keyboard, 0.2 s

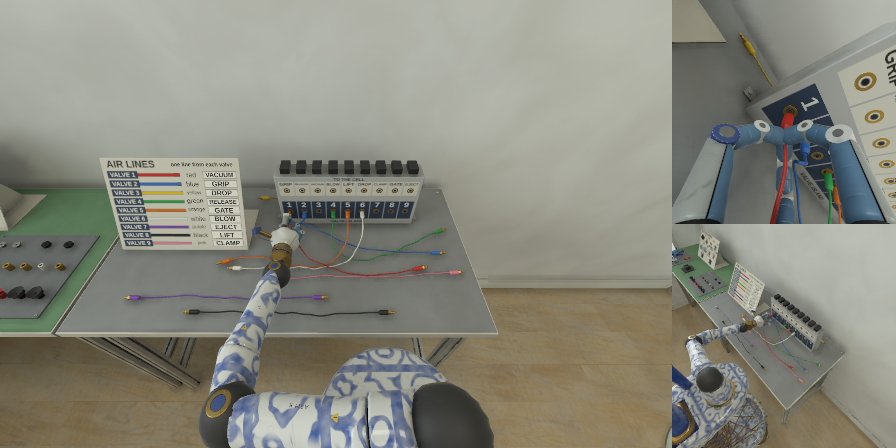R -158 681 629, 0 21 98, 87 -49 11, 0, tips 0 -7 133, 5 3 133, -6 4 133. Base. Head 0 48. Camera 1595, 0 74 67, 100 0 0

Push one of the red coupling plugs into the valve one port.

> d1 w5 z29
